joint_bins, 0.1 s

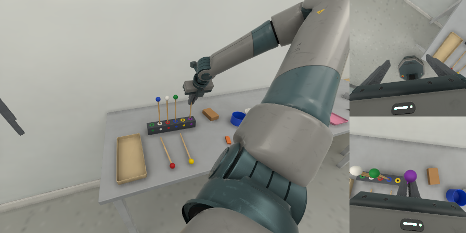R joints 15 124 -43 121 73 -39 74, 417 -693 164, 38 -33 -86, -66 -75 0, 6. L joints 113 12 -90 81 112 -98 71, 602 -11 322, 0 0 -100, 0 -100 0, 128. Torso joints 642. Camera 102 -73 582, 45 -66 -60, -83 -56 0

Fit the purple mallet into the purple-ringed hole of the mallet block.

128 127 128 127 127 128 128 0 128 128 128 128 128 128 128 255 128
